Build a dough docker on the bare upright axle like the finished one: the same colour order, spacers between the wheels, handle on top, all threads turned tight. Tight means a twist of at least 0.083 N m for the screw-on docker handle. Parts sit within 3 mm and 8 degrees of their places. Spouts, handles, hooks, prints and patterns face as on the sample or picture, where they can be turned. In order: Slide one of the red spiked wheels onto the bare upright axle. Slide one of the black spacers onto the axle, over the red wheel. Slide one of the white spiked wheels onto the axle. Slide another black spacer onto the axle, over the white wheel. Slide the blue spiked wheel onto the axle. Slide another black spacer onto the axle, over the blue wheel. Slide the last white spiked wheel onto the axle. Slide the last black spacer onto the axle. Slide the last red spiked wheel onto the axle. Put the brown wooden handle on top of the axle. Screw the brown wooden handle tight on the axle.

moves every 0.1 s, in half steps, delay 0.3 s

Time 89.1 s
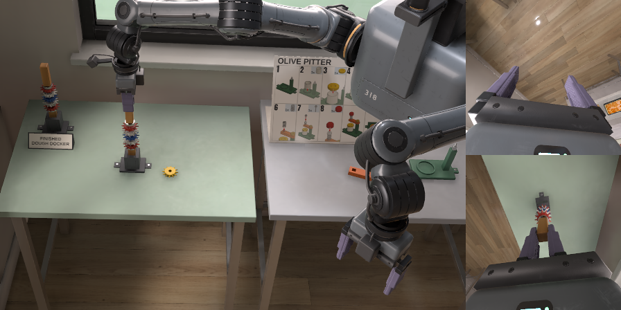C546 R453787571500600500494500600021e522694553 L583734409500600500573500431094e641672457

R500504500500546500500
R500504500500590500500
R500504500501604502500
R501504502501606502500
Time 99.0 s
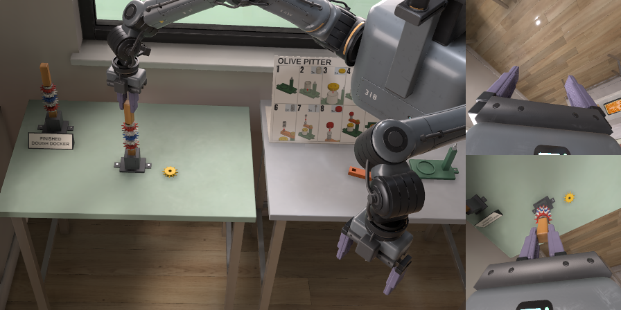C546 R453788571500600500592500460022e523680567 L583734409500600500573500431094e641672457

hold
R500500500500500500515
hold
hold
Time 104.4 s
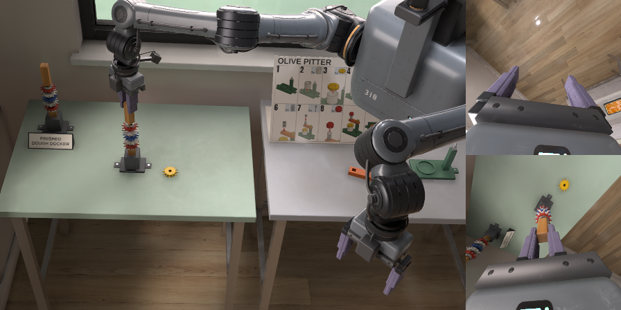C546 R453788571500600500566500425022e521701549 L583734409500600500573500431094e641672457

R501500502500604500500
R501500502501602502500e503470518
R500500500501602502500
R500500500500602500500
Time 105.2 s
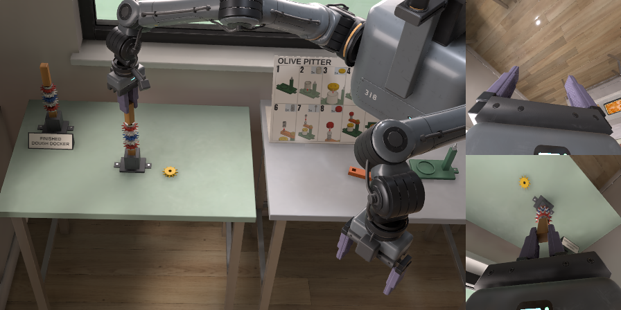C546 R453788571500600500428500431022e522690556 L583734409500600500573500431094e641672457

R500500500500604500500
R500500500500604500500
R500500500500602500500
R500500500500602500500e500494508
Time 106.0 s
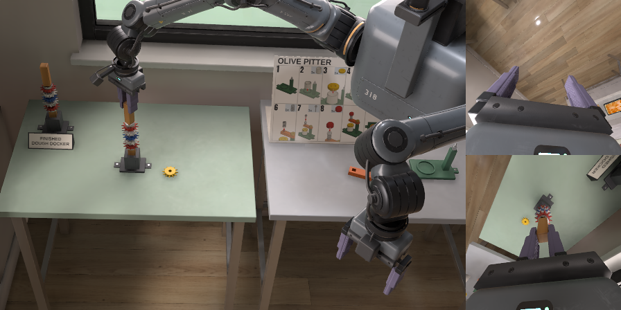C546 R453788571500600500431500572022e523681565 L583734409500600500573500431094e641672457

R500500500500604500500e500500500
R500500500500602500500e501500498
R500500500500602500500e500500500
R500500500500604500500e501500498
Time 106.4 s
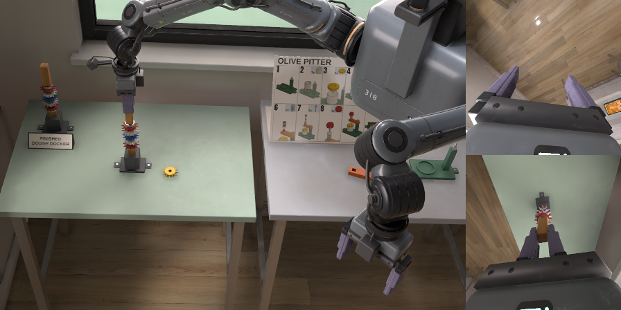C546 R453788571500600500502500600022e523682565 L583734409500600500573500431094e641672457

R500500500500604500500e500500500
R498500501502602499500e501498504
R498500501502602499500e501498502
R500500500500604500500e501500498
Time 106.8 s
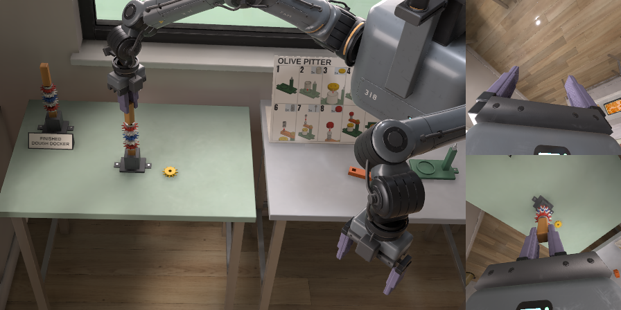C546 R453788571500600500572500569022e523682565 L583734409500600500573500431094e641672457

R500500500501604502500e501500498
R500500500500604500500e502496506
R500500500500602500500
R500500500500596500500
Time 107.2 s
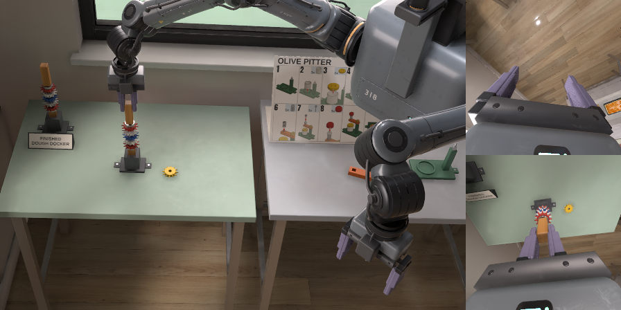C546 R453788571500600500600500498022e523681566 L583734409500600500573500431094e641672457

R500500500500560500500
R500500500500520500500
hold
hold
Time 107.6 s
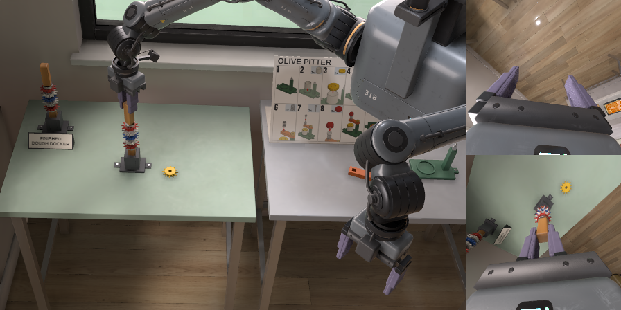C546 R453788571500600500574500432022e523679569 L583734409500600500573500431094e641672457

R500500500500500500515
hold
hold
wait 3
R500500500500476500500
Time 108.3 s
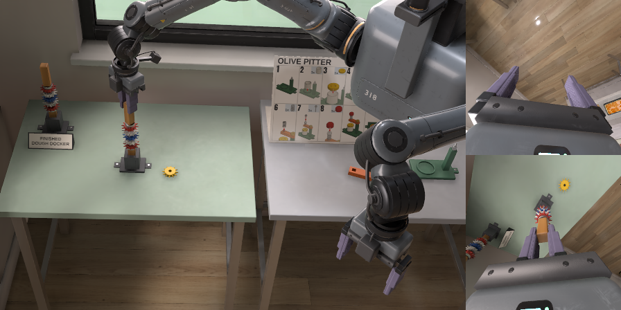C546 R453788571500600500571500430024e523679570 L583734409500600500573500431094e641672457

R500500500500434500500
R500500500500406500500
R500500500500398500500
R500500500500398500500
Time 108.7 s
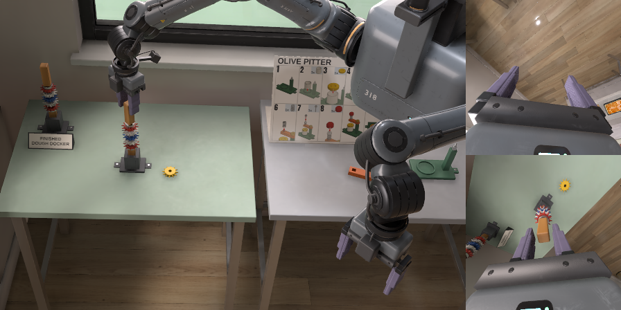C546 R453788571500600500576500435037e523679569 L583734409500600500573500431094e641672457

R500500500500398500500
R500500500500396500500
R500500500500396500500
R500500500500398500500
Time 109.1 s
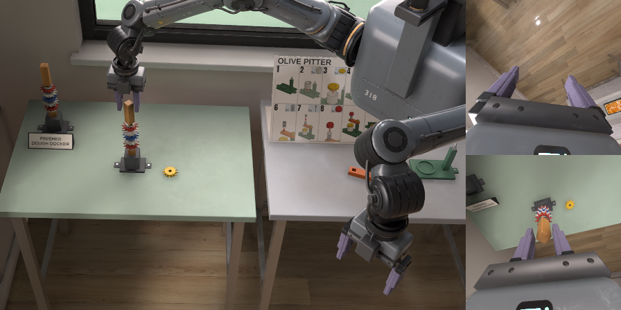C546 R452788571500600500600500504037e523683563 L583734409500600500573500431094e641672457

R500500500500398500500
R500500500500398500500
R500500500500398500500
R501502502500398500500
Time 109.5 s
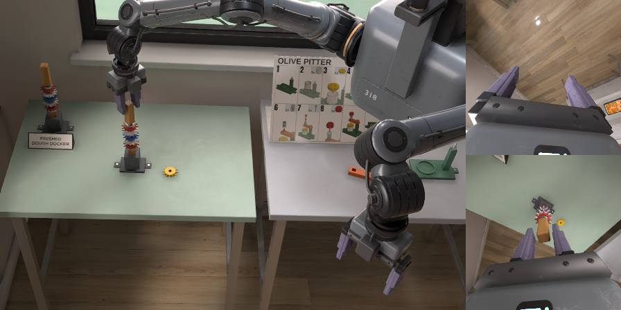C546 R452788571500600500568500573037e523689557 L583734409500600500573500431094e641672457

R500502500500396500500
R500500500499396498500
R500500500499398498500e498508499
R500500500500398500500e502496499
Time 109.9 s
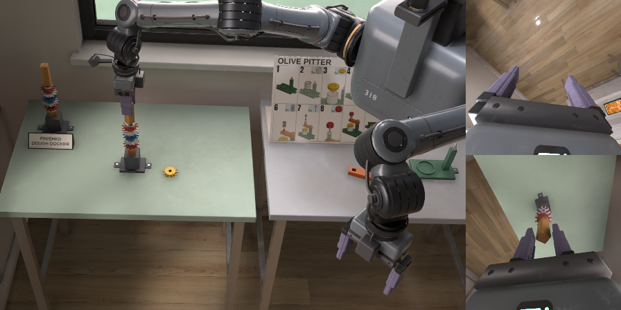C546 R452788572500600500496500600037e522695552 L583734409500600500573500431094e641672457

R500500500500398500500e503498497
R500500500500398500500e500500500
R500500500500396500500e498502501
R500500500500396500500e500500500
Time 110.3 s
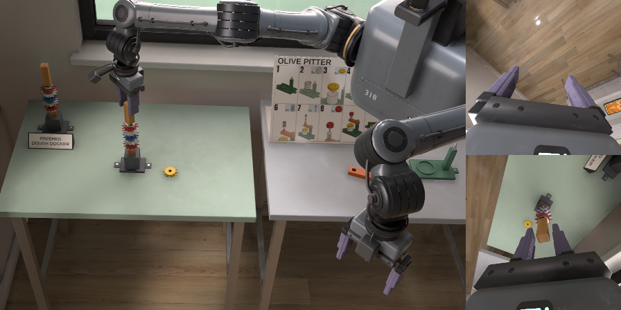C546 R452788571500600500427500568037e521698551 L583734409500600500573500431094e641672457

R500500500499398498500e499496504
R500500500499398498500e499500502
R501500502500396500500e500500500
R502500499500396500500e501500498
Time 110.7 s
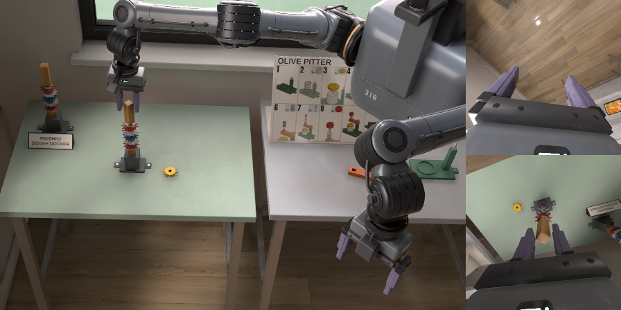C546 R452788571500600500400500496037e522698550 L583734409500600500573500431094e641672457

R500500500500398500500e499502498
R500500500500398500500e498500501
R500500500500396500500e499498502
R500500500500396500500e499500502
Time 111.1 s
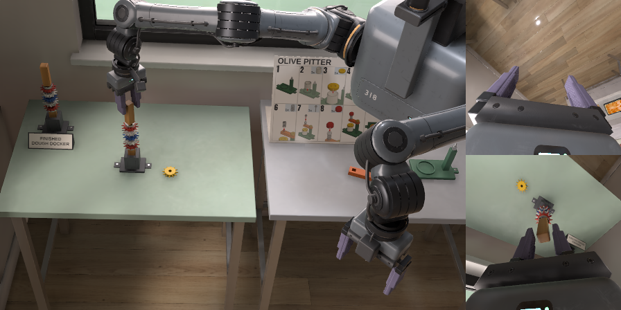C546 R453788571500600500432500427037e522698551 L583734409500600500573500431094e641672457

R500500500499396498500
R500500500500398500500
R500500500500398500500e500512492
R502500499500420500500
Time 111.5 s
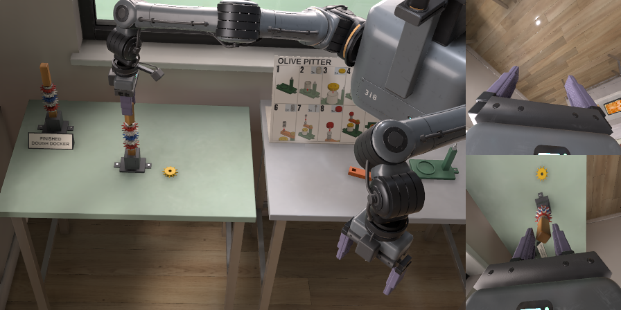C546 R452788571500600500504500400037e522698551 L583734409500600500573500431094e641672457

R500500500500462500500
hold
hold
R500500500500500500483
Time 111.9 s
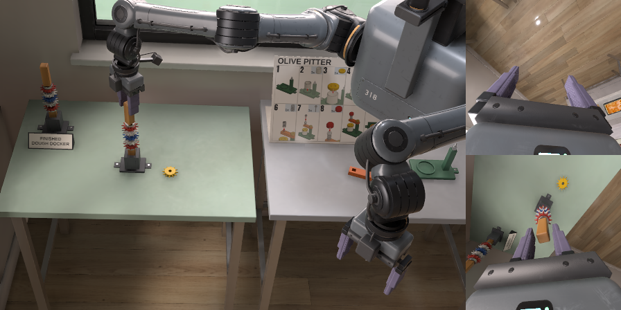C546 R453788571500600500568500427037e521701549 L583734409500600500573500431094e641672457

hold
hold
hold
hold
hold
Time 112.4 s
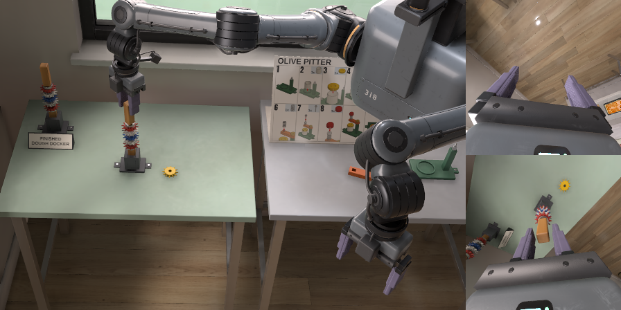C546 R453788571500600500572500430030e521702549 L583734409500600500573500431094e641672457

R498500501500522500500
R498500501500562500500e501482510
R500500500500566500500
R500500500500536500500
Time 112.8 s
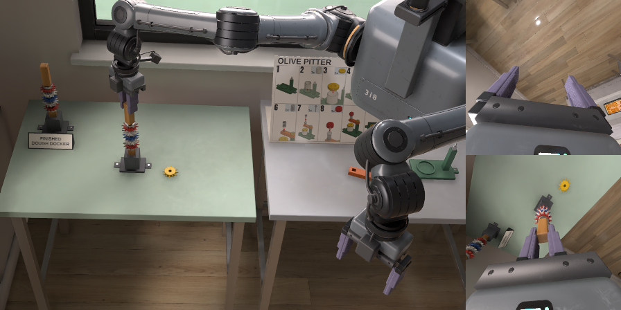C546 R453788571500600500570500429022e521702549 L583734409500600500573500431094e641672457

hold
hold
R500500500500540500500
R500500500500580500500e503476511
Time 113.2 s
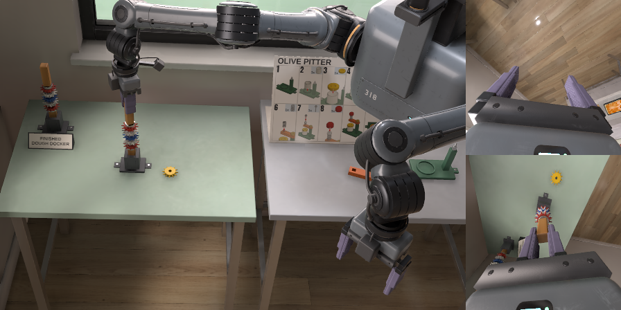C546 R452788571500600500541500409022e521699550 L583734409500600500573500431094e641672457

R500500500500594500500
R500498500500588500500
R500498500501554502500
R500498500501520502500
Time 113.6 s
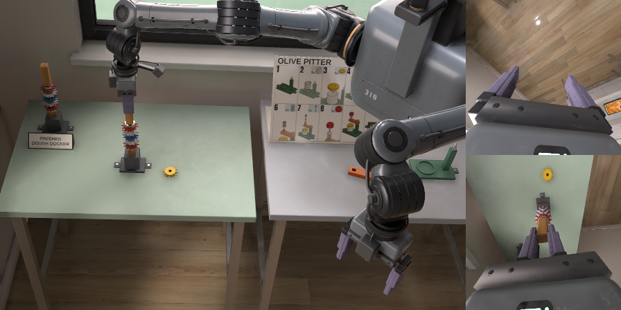C546 R452788571500600500503500400022e521697552 L583734409500600500573500431094e641672457

hold
hold
R500498500500538500500e502484512
R500498500500580500500
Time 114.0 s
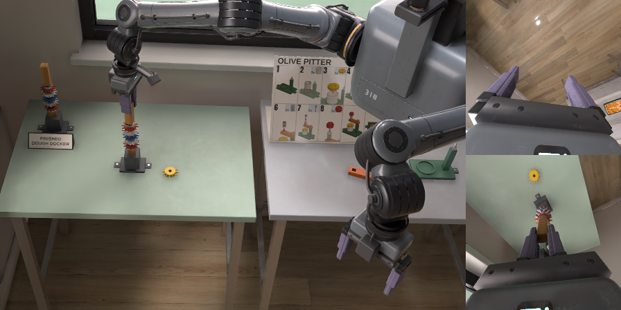C546 R453788571500600500469500405022e522694553 L583734409500600500573500431094e641672457

R498498501500594500500
R498498501500588500500
R500498500500556500500
hold
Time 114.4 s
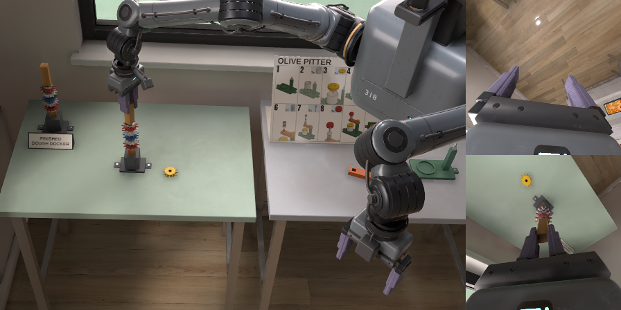C546 R453788571500600500436500423022e522691555 L583734409500600500573500431094e641672457

hold
hold
R498498501500540500500e502484514
R498498501500582500500
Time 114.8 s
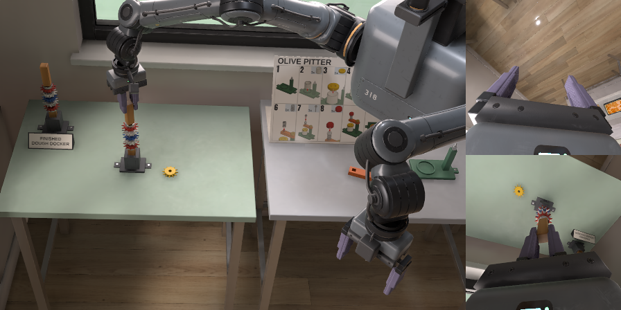C546 R453788571500600500414500449022e522688558 L583734409500600500573500431094e641672457

R501498502500594500500
R500498500500588500500
R500498500500556500500
hold
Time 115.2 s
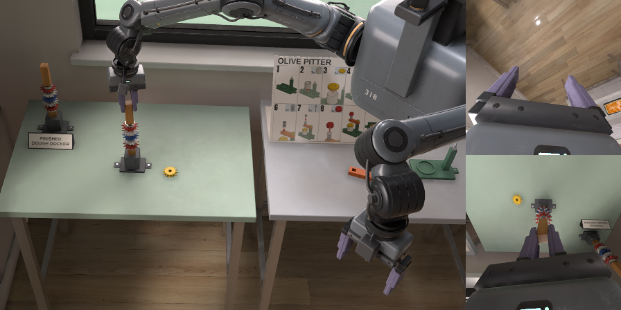C546 R452788571500600500401500486022e523686560 L583734409500600500573500431094e641672457

hold
hold
hold
R500498500500540500500
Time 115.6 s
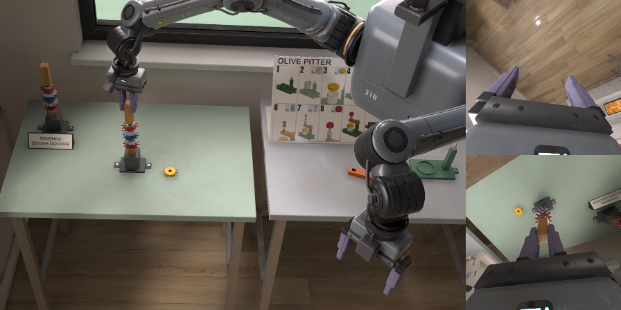C546 R453788571500600500402500520022e523683563 L583734409500600500573500431094e641672457

R500498500500582500500
R500498500500596500500e502496506
R498498501500588500500
R498498501500554500500e500500500
R500498500500520500500
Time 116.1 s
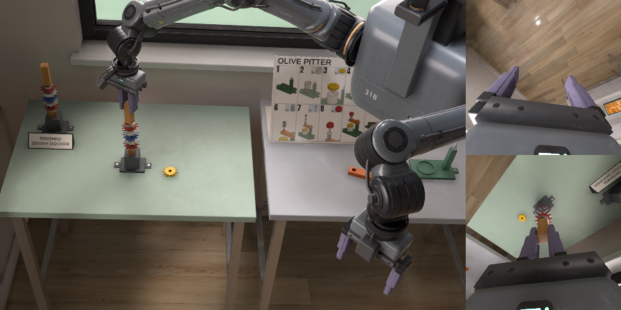C546 R453788571500600500417500556022e523682565 L583734409500600500573500431094e641672457

hold
hold
R500498500500538500500e502500499
R500498500500580500500e500500500
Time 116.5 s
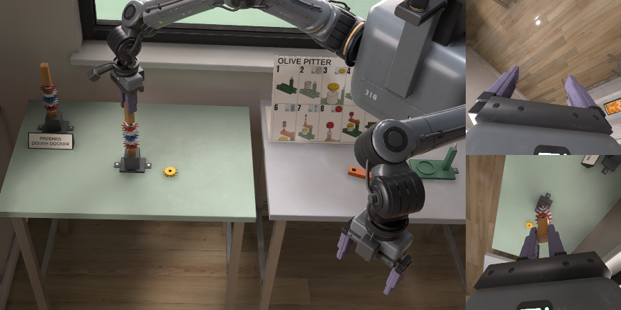C546 R453788571500600500440500580022e523682565 L583734409500600500573500431094e641672457

R498498501500594500500e501498502
R498498501500588500500e501498502
R500498500500556500500
R500498500500520500500
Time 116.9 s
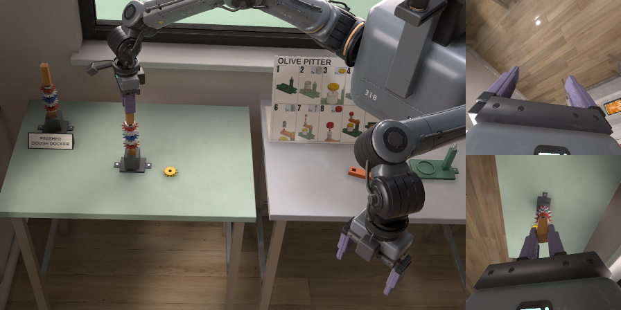C546 R453788571500600500475500597022e523682565 L583734409500600500573500431094e641672457

hold
hold
R498498501502540499500e501500498
R498498501502580499500e501500498
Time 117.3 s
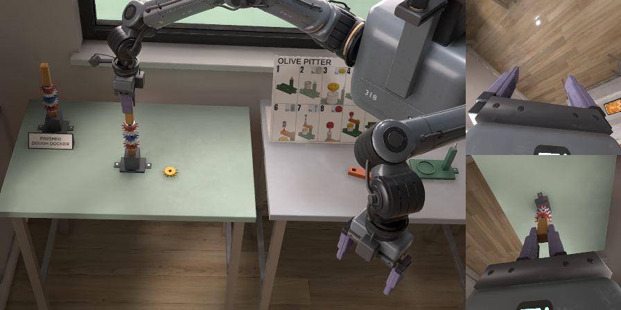C546 R453788571500600500509500600022e523682565 L583734409500600500573500431094e641672457

R500498500500594500500e501498502
R500498500501590502500e502498499
R500498500500556500500
R500498500500520500500
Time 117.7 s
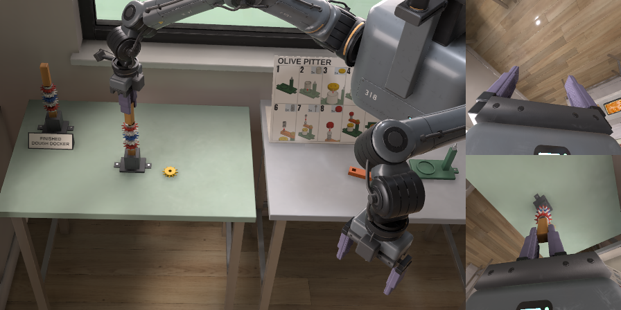C546 R453788571500600500546500589022e523682565 L583734409500600500573500431094e641672457

hold
hold
R498498501500540500500e499502498
R498498501500580500500e499502498
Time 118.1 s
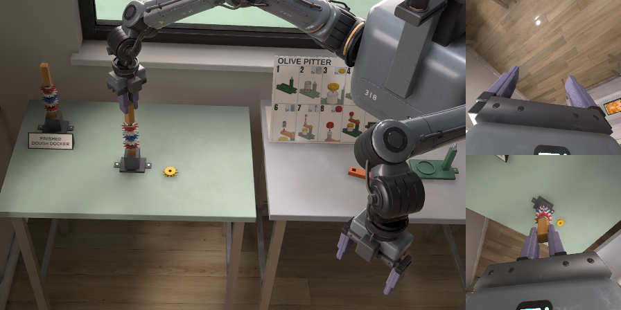C546 R453788571500600500573500568022e523681566 L583734409500600500573500431094e641672457

R500498500500594500500e500498500
R500498500500588500500e500498500
R500498500500556500500
hold
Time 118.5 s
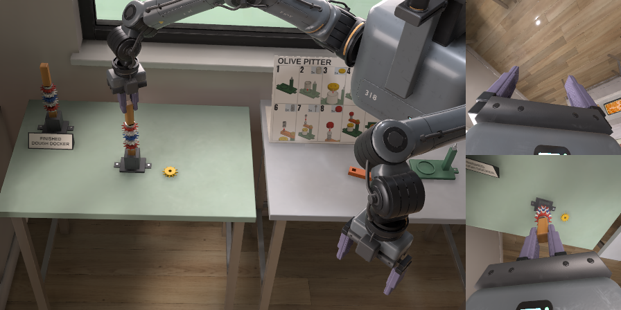C546 R453788571500600500593500536022e523682565 L583734409500600500573500431094e641672457

hold
hold
R498498501502502499520
hold
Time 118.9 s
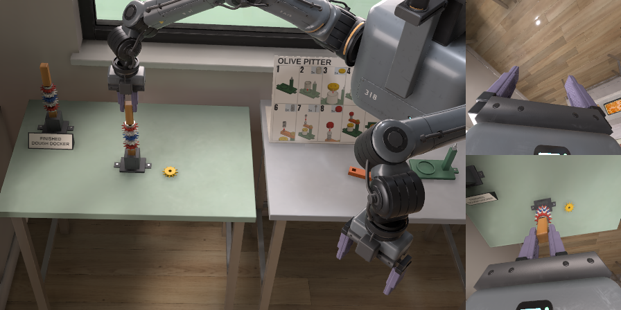C546 R453788571500600500600500504023e523681566 L583734409500600500573500431094e641672457

R500498500500502500500
hold
R500500500
hold
R500490500
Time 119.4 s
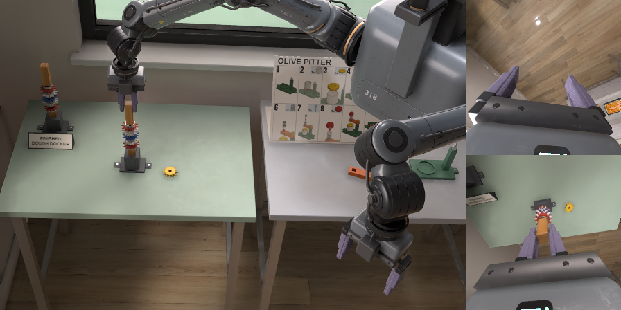C546 R453788571500600500600500503031e523681566 L583734409500600500573500431094e641672457

R501468502
R508448498
R524436491
R546440480
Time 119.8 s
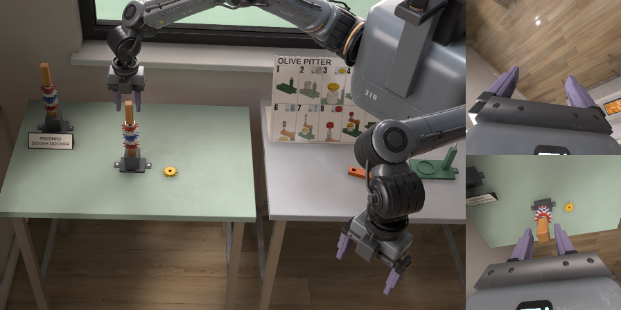C546 R453787571500600500600500503043e523681566 L583734409500600500573500431094e641672457

R567458473
R571476472
R556484479
R532490488
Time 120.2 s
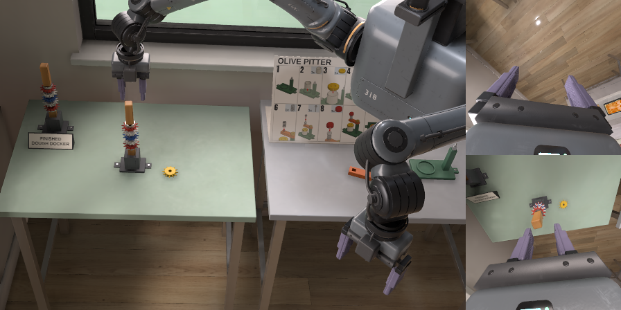C546 R458775569500600500600500503043e531672565 L583734409500600500573500431094e641672457

R513496494
hold
hold
hold
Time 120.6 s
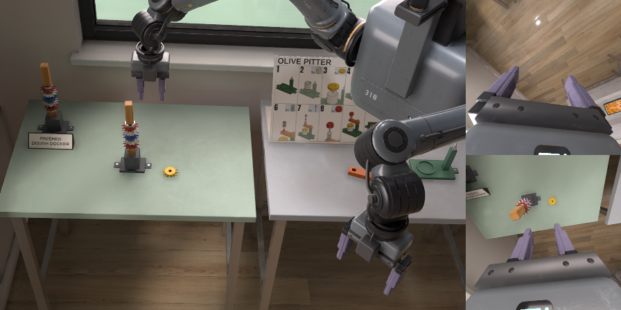C546 R470771565500600500600500503043e542666560 L583734409500600500573500431094e641672457

hold
hold
hold
hold
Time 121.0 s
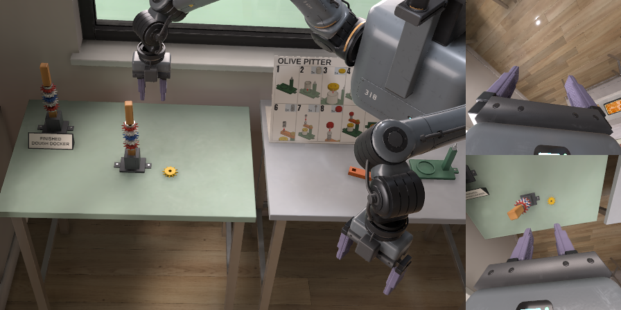C546 R470771564500600500600500503043e542666559 L583734409500600500573500431094e641672457

hold
hold
hold
hold
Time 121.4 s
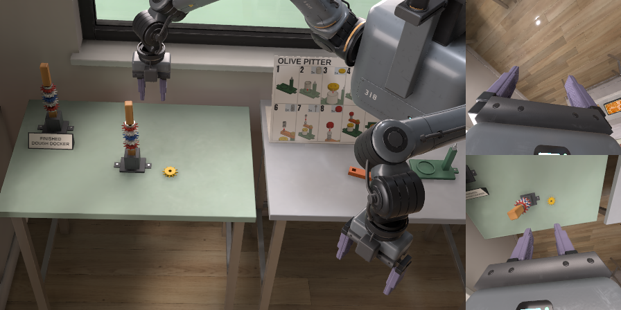C546 R470771564500600500600500503043e542666560 L583734409500600500573500431094e641672457

done
